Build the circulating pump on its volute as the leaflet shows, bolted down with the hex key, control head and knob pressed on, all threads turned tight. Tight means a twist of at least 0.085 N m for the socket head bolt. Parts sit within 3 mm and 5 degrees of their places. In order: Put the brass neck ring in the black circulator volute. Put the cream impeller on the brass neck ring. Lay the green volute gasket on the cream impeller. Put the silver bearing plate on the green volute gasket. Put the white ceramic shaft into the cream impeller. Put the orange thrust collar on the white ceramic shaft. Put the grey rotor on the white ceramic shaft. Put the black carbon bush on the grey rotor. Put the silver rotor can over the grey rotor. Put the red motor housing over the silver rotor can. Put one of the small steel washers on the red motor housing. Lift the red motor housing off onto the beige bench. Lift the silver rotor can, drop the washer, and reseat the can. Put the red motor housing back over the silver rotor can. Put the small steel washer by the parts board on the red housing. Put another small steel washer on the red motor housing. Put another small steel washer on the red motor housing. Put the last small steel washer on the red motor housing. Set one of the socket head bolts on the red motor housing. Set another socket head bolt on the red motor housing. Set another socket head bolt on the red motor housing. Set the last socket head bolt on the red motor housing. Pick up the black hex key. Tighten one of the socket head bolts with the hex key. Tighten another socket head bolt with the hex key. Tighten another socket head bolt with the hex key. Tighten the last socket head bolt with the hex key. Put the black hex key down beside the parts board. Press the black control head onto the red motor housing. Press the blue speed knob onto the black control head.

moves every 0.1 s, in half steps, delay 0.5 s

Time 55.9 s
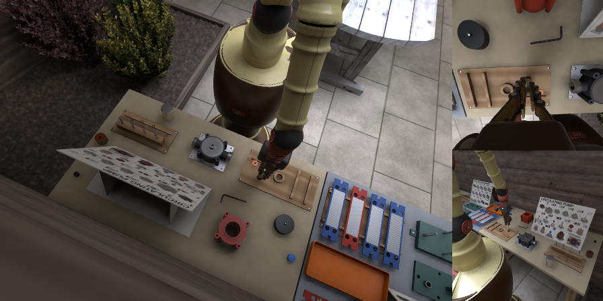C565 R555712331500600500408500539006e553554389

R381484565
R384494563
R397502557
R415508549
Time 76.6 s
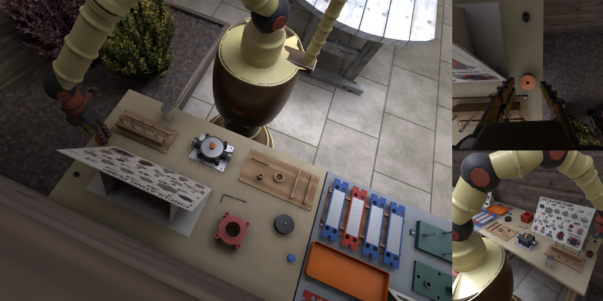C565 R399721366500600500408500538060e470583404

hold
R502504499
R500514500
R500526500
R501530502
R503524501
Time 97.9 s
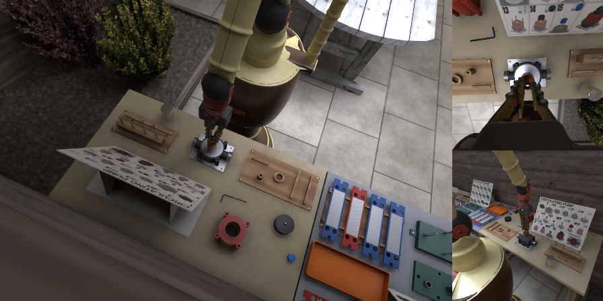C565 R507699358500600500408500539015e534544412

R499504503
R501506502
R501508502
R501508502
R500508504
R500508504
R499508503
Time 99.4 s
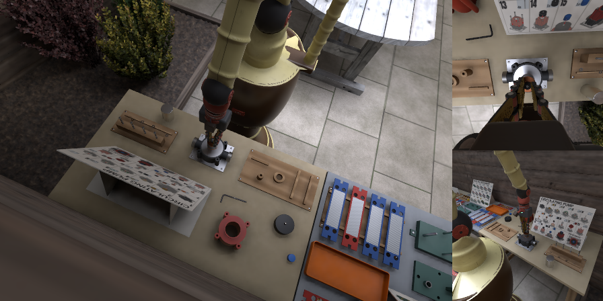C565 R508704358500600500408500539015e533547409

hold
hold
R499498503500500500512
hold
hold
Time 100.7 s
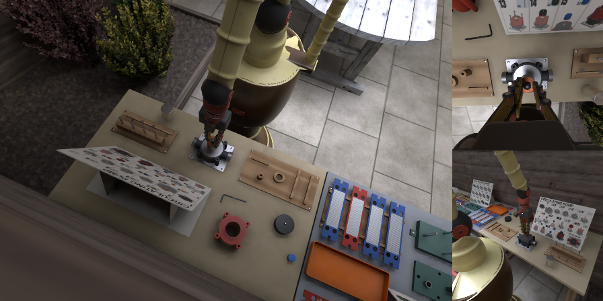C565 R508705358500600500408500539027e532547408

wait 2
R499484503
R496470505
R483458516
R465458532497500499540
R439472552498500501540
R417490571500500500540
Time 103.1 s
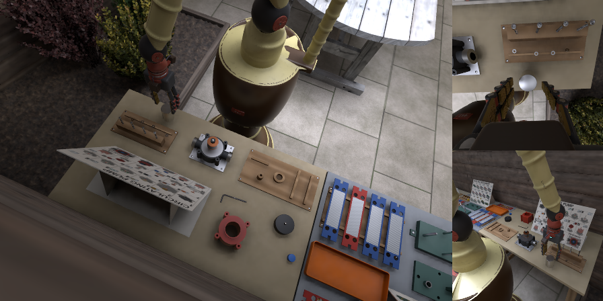C565 R460712398501600499408501538067e506552423

hold
hold
R503496501498500501500
hold
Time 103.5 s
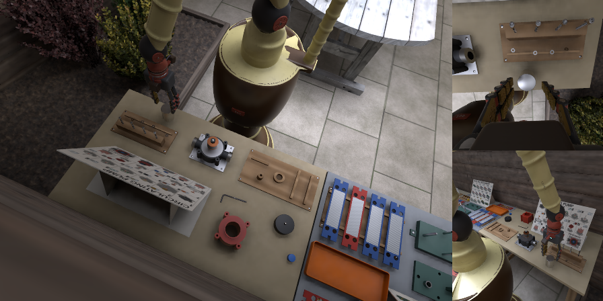C565 R460712398500600500408500538067e506552423

hold
hold
hold
R504498500
hold
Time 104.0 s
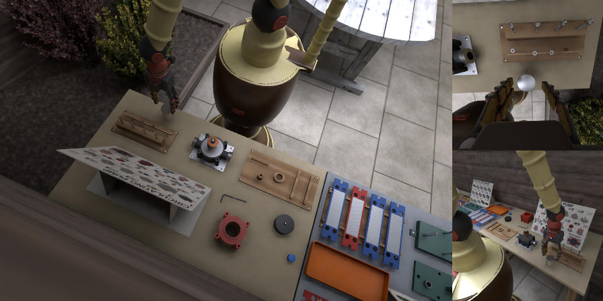C565 R460712398500600500408500538067e506552423

hold
R504496503
hold
hold
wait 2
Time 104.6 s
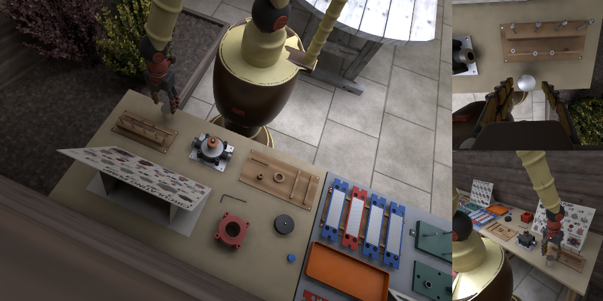C565 R460712398500600499408500538067e506552423

hold
R504506498
R504518498
R504530500502500499500
R503534501
R503530501
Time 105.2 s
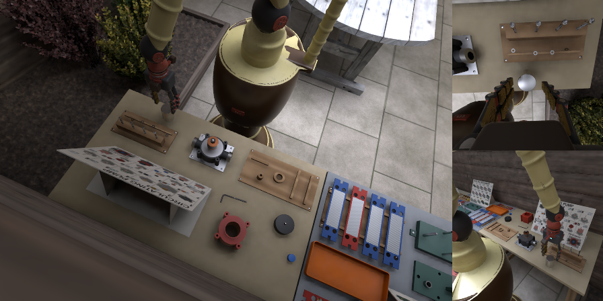C565 R460712398500600499408500538067e506552423

R503518501
R503506501
hold
hold
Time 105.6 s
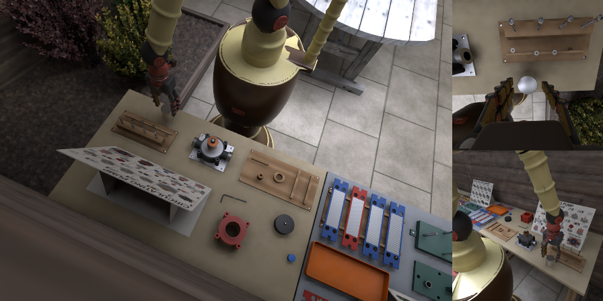C565 R460717398501600500408501538067e504554421

R501496502500500500470
hold
hold
R503498501
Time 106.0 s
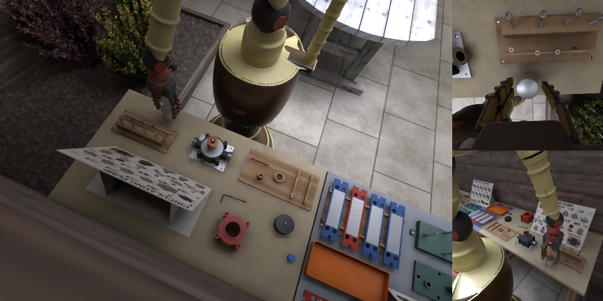C565 R460721398501600500408500538067e501557419

hold
hold
hold
hold
hold
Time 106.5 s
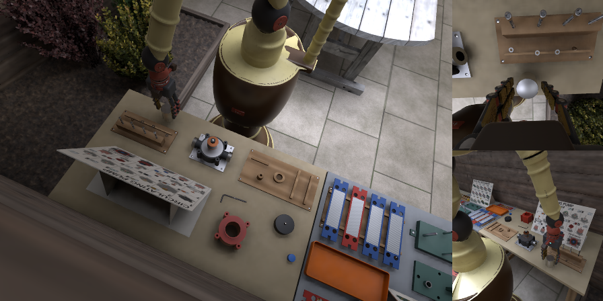C565 R460721398501600500408501538062e500557419

hold
hold
hold
R503482501
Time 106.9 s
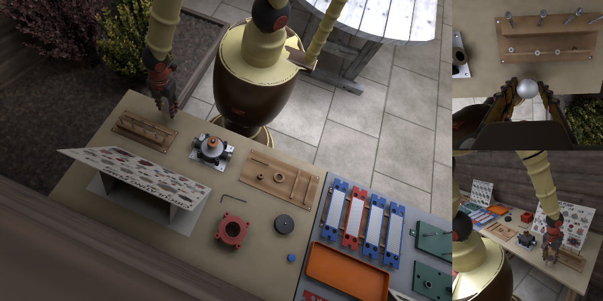C565 R460721398501600500408501538047e500557419

R507466496
R525442482
R546428467
R562420449
R575424440500500500500
R581430435
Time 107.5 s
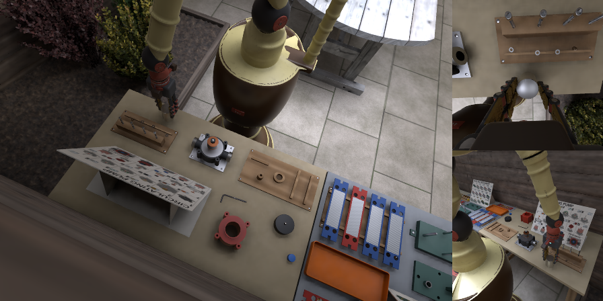C565 R460720398501600500408501538047e501557420

R582434432
R585440430
R587448429
R589456428
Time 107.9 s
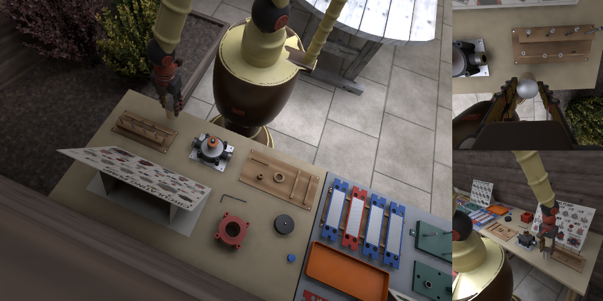C565 R468707391499600500408499539047e514548421

R587466429
R576482438
R560498450
R541506467
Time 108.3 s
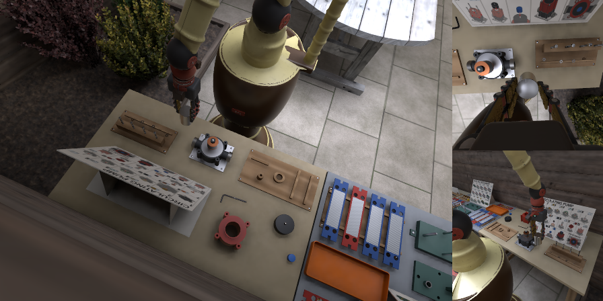C565 R485694377498600501408498538047e530541423

R525508482
R511504494
hold
R499498503
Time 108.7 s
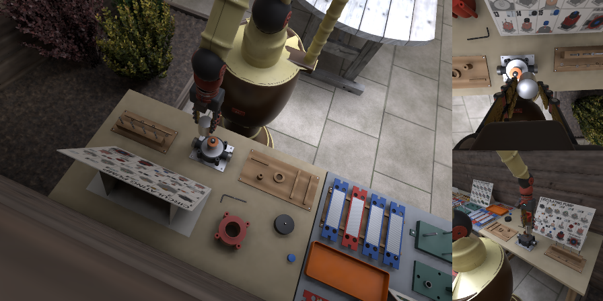C565 R502687363498600501408498538047e537539422

hold
hold
hold
R496496502
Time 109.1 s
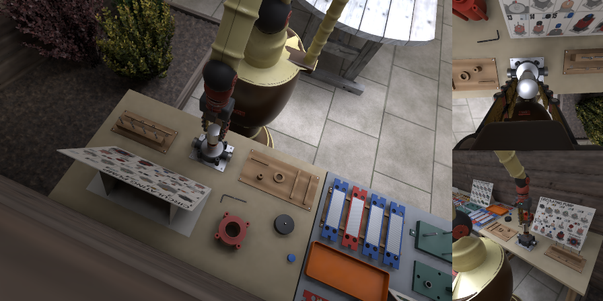C565 R508689358499600501408499538047e538540419

hold
R497498504
hold
hold
hold
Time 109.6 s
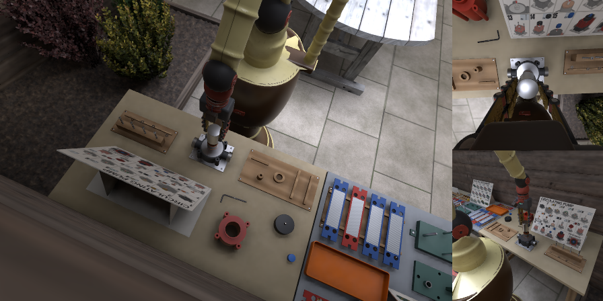C565 R508689357500600500408500538047e538540419

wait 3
R499498503
R499502503
R499506503497502499500
R499508503
R500508504
R499508503
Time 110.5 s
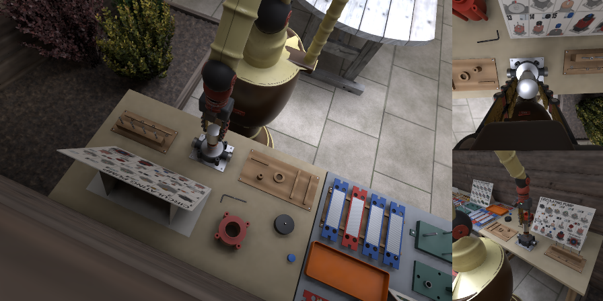C565 R508689358500600500408500538047e538540419

R501508502
R501508502
R499508503
R499508503
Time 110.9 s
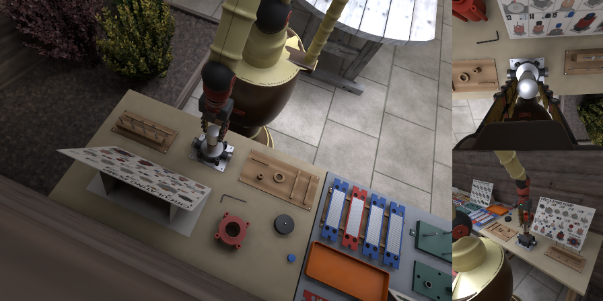C565 R508691358500600499408500539047e537541418

R499508503
R499508503
R499508503
R499508503
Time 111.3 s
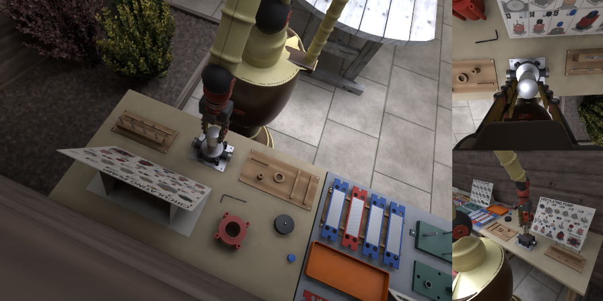C565 R508693358500600499408500539047e537541417

R501508502
R501506502
R499508503
R499508503
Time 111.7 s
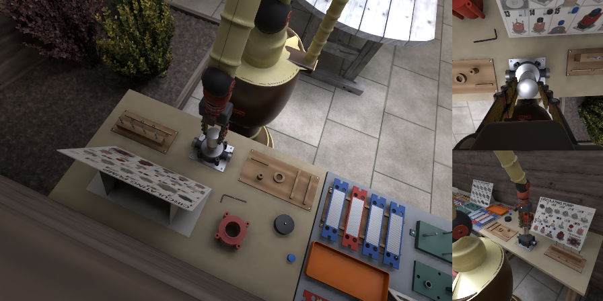C565 R508695358500600499408500539047e536542415

R499508503
R499506503
R499508503
R499508503
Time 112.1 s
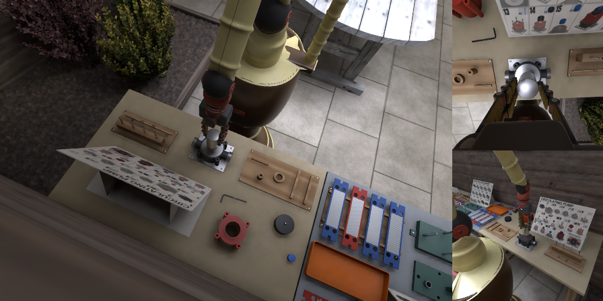C565 R508698358500600499408500539047e535543414

R499508503
R499508503
R499508503
R501508502
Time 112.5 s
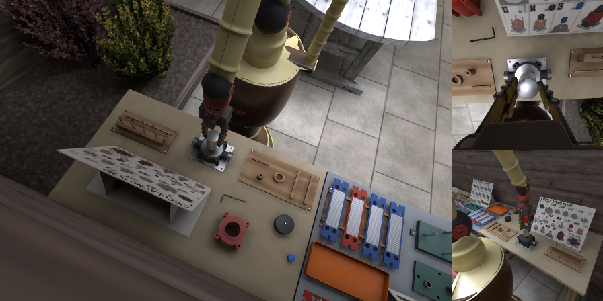C565 R508700358500600499408500539047e534544412

R501508502
R499508503
R499508503
R499506503
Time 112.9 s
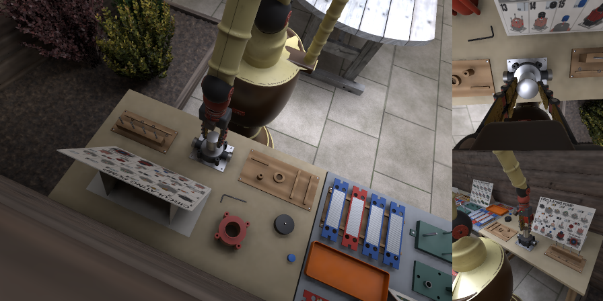C565 R508702358500600499408500539047e533546410

R499506503
R499504503
R499502503
R499496503
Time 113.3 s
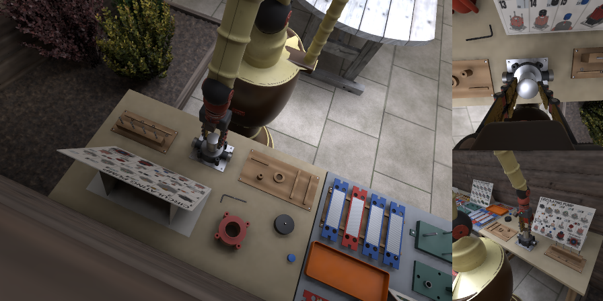C565 R508705358500600499408500539047e532547409

hold
hold
hold
hold
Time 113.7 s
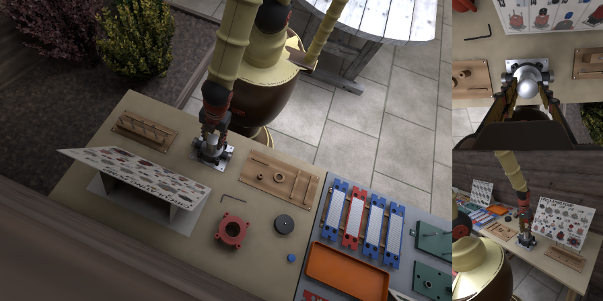C565 R508706358500600499408500539047e532548407

hold
R501498502500500500511
hold
hold
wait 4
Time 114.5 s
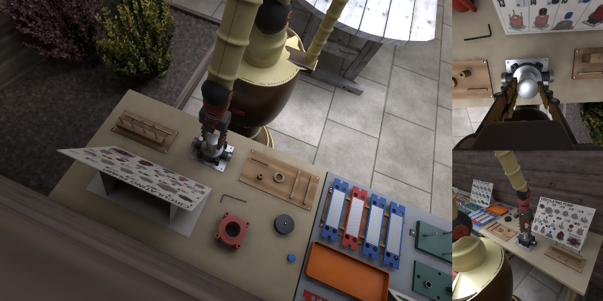C565 R508706358500600499408500539047e532548407

hold
hold
hold
hold
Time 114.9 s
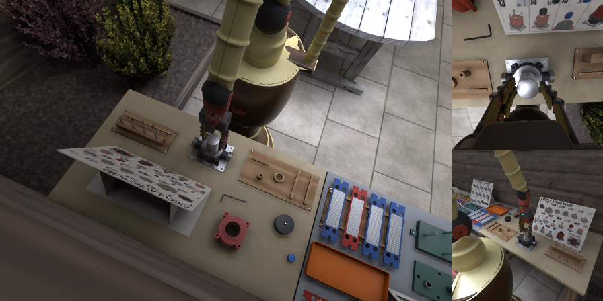C565 R508706358500600499408500539058e532548407

R499482503
R501464502
R501450493
R506444477
R513446443
R520452410502500499540
R527462388502500499540
R530470380500500500540
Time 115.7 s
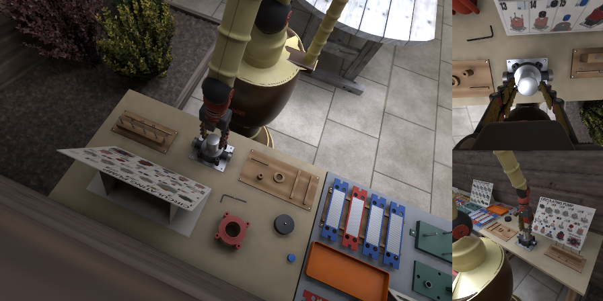C565 R508702358500600499408500539058e533546410

R532478381499500498540
R532484381499500498540
R530494380497500499540
R530504380497500499540
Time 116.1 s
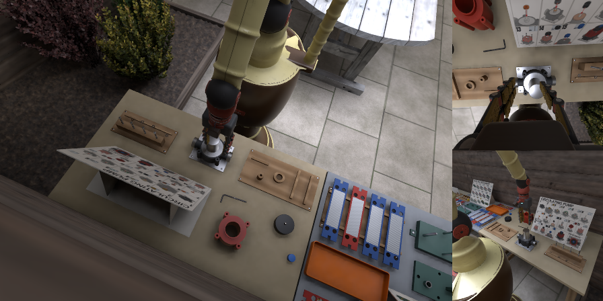C565 R511692344500600500408500539058e536544410

R530516380497502499540
R528530386497502499533
R525552397
R521570412
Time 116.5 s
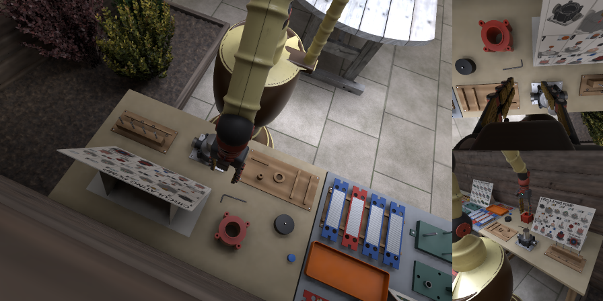C565 R518688318500600501408499539068e537548396

R514576441
R506570468
R502552490
R500532500
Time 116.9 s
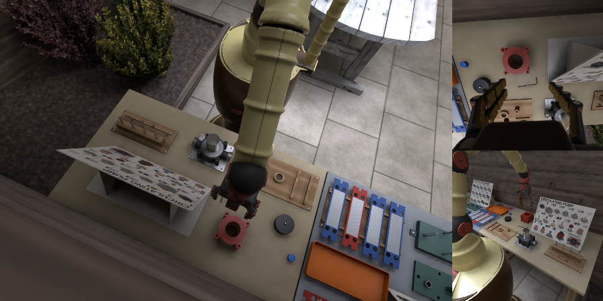C565 R524693293500600501408499540103e539559378

R499512503
hold
hold
R497498504
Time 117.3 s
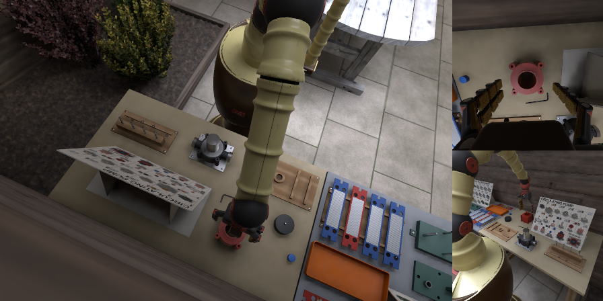C565 R527709281500600501408499540114e539573364

hold
hold
hold
hold
R498508501
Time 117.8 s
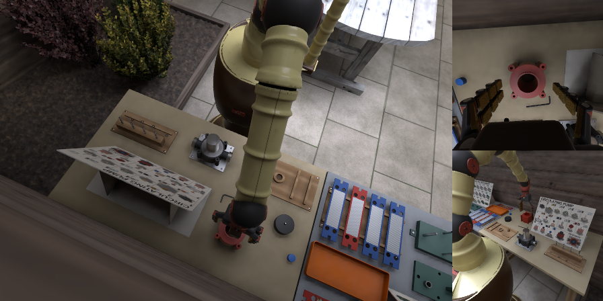C565 R527712281500600500408500540114e539575362

R496522497500502500500
R497536499
R497540499
R499534503
R500520504
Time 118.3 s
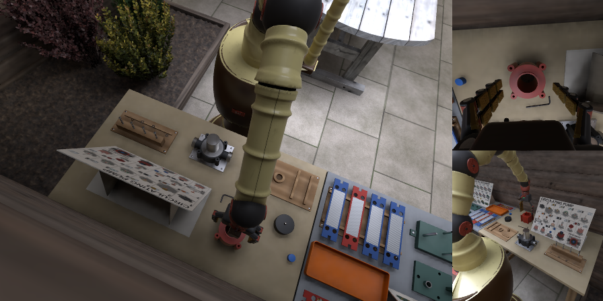C565 R527712281500600500408500540114e539575362

R500508504
hold
hold
R498496501499500498470
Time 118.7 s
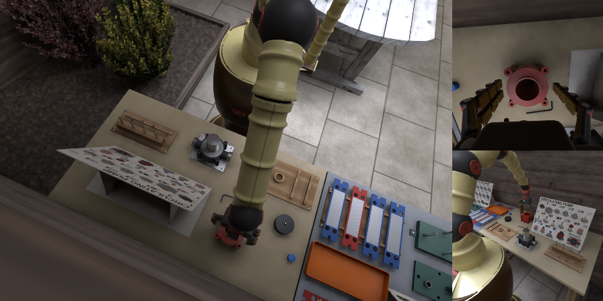C565 R527720280500600501409500541114e538580359

hold
R499496503
hold
hold
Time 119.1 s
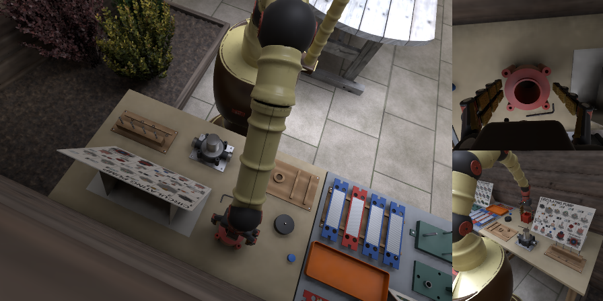C565 R527723281500600500409500541114e538582358

hold
hold
hold
hold
hold
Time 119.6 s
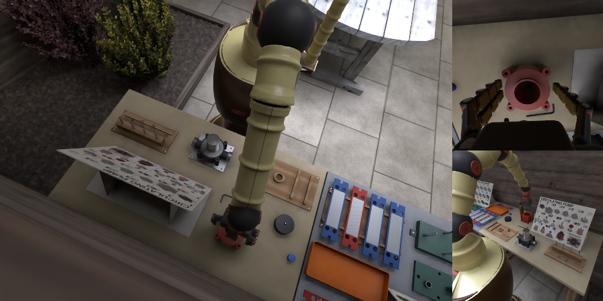C565 R527723280501600500409501541114e538582358

hold
hold
hold
hold
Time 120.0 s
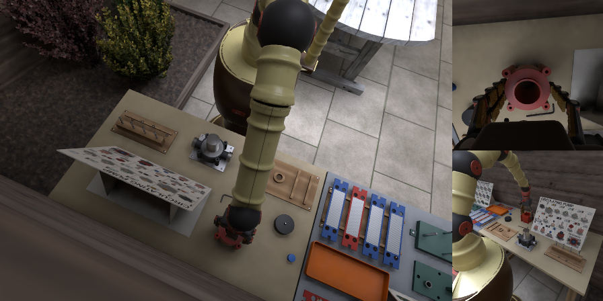C565 R527723281501600500409500541092e538582358

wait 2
R500480504
R506460511
R518426529
R531400554
R530388583
R517396602500498500500
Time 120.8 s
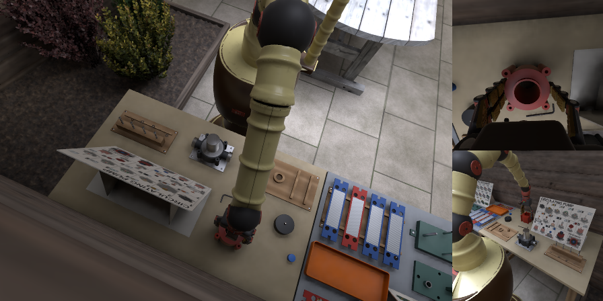C565 R527723280500600500409500541092e538582358

R496414613
R481430619
R466440620
R457446620503498501500
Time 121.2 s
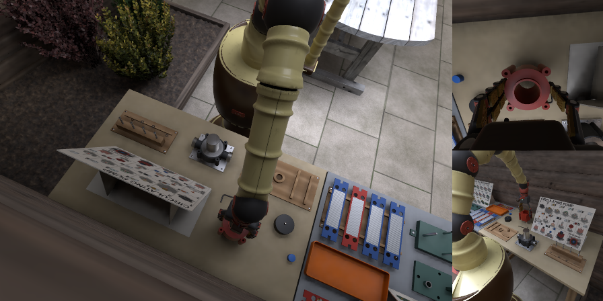C565 R530712286500600500409501541092e540571366

R447454623
R443460623
R437468621
R436476615
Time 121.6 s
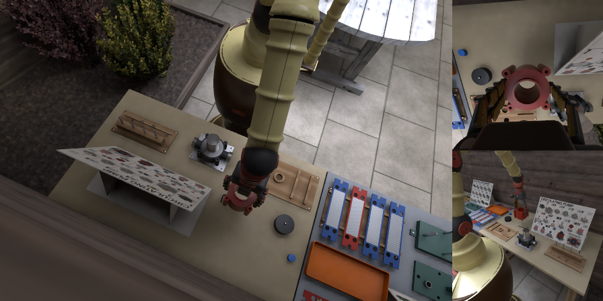C565 R531696309500600499408501540092e542554386

R441488599503498501500
R450498581
R466506552
R481508528
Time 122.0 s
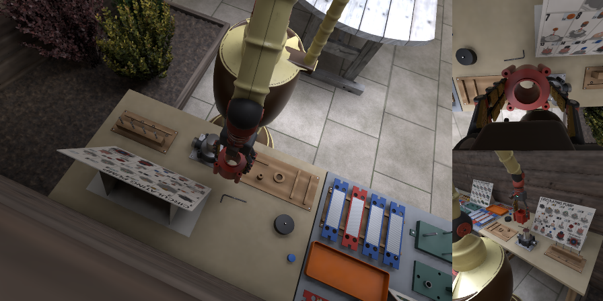C565 R522688334500600499408501539092e540544407

R492504511
hold
hold
hold
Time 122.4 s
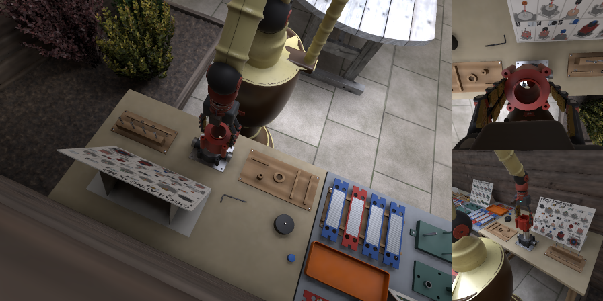C565 R510687354501600499408501538092e539540419

hold
hold
hold
hold
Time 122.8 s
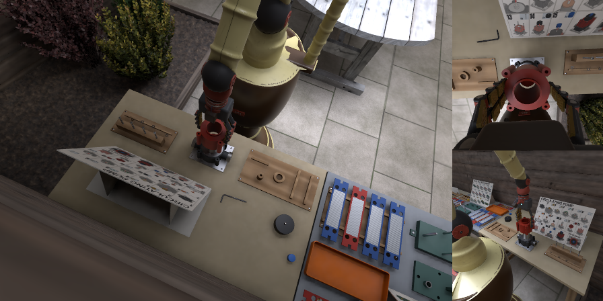C565 R508690358500600500408500538092e538540419

R499492503
R499494503
R499498503
R498500501500502500500
R499502503
R499502503
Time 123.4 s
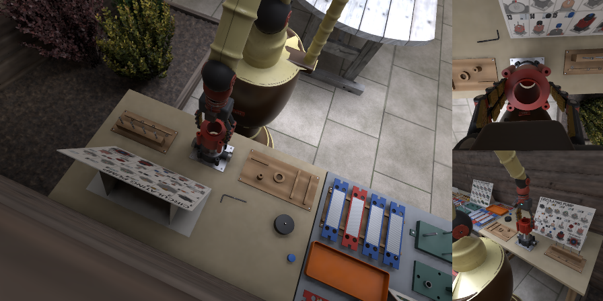C565 R508689358500600500408500538092e538540419

R499502503
R499500503
R499500503
R499502503
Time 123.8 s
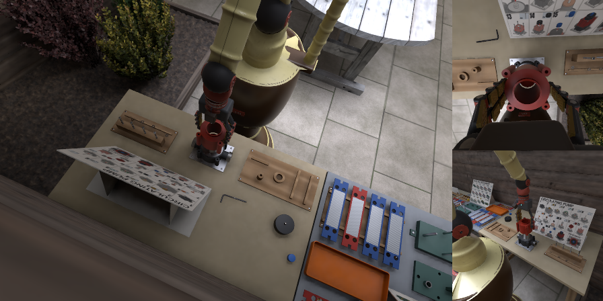C565 R508691358500600500408500539092e537541418

R501502502
R501500502
R499500503
R499500503
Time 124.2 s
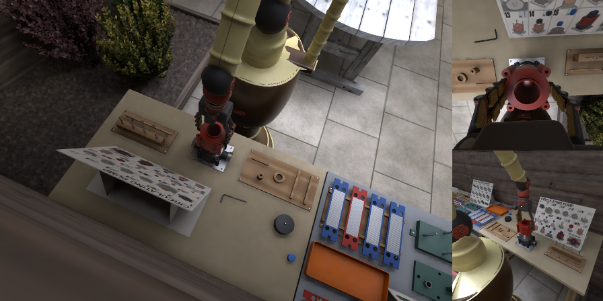C565 R507693358500600500408500539092e536542417

R499502503
R499500503
R499502503
R499500503
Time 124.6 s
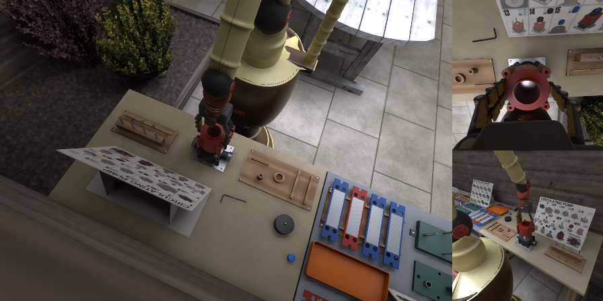C565 R508696358500600500408500539092e536543415

R501502502
R501502502
R499502503
R499500503
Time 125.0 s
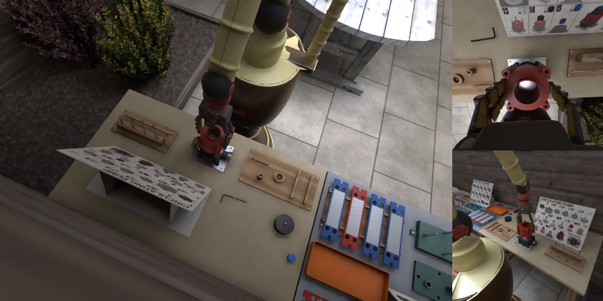C565 R507698358500600500408500539092e535544413

R499500503
R499500503
R499500503
R499500503
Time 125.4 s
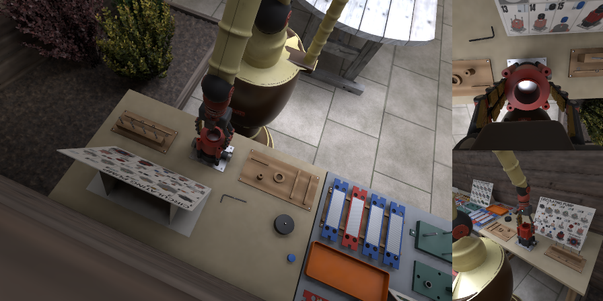C565 R508701358500600500408500539092e534545411

R501502502
R501502502
R499502503
R499500503
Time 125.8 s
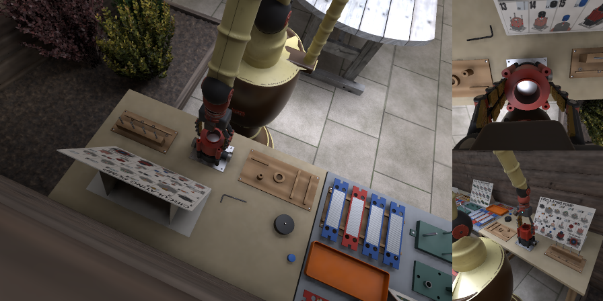C565 R507703358500600500408500539092e533546410

R499500503
R499500503
R499498503
R499496503
